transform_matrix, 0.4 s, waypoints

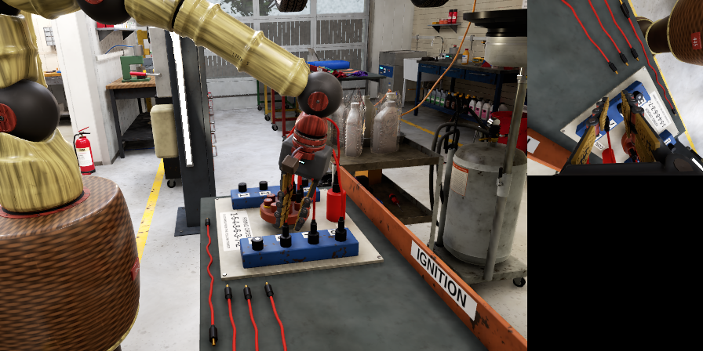R 563 -42 168, -18 18 -97, -86 44 24, 26. Base. Camera 479 -814 548, 3 94 -34, 100 -5 -4
matrix: -0.471 -0.864 -0.177 0.563 -0.878 0.441 0.184 -0.042 -0.081 0.242 -0.967 0.168; gripper: 0.026
base: 0.000 0.000 0.000

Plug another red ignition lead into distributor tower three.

matrix: 0.068 -0.997 -0.030 0.510 -0.996 -0.070 0.051 -0.086 -0.053 0.026 -0.998 0.093
